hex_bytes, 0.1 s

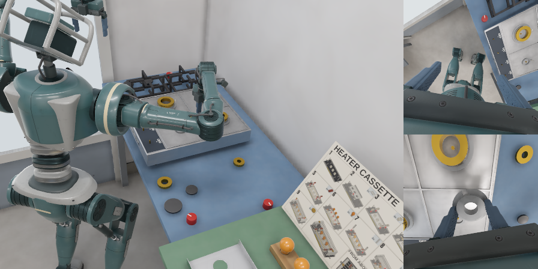R 57 890 1251, 0 100 -1, 62 0 -79, 53. L -402 604 1379, 0 100 0, 97 0 -25, 110. Base. Camera 1066, 3 62 78, 100 -6 0

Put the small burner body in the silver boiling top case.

75679A8298017F39889D4800800800800800800000800800800
